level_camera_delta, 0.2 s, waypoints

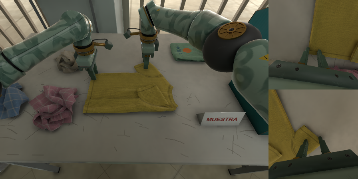R 54 396 469, 0 100 0, 0 0 100, 36. L -175 394 392, 0 100 1, -1 1 -100, 27. Base. Head 0 52. Camera 411, 0 79 62, 100 0 0

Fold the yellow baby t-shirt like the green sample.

R500501500500500499497 L500500500 B500500500
